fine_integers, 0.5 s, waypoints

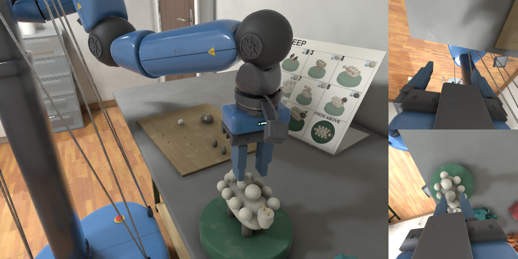R 298 -569 155, 2 7 -100, 99 -13 1, 33. L 177 215 201, -7 0 -100, 0 -100 0, 94. Base. Camera 59 -916 454, 32 82 -47, 92 -38 -4
29793,-56895,15456,-23261,-20441,-913,3269,17699,21537,20093,-31354,-30,1114,9400,0,0,0

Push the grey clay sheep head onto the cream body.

32753,-46388,14815,-28387,-13348,-1314,4769,17698,21607,20069,-31360,-29,1115,9400,4,2,0
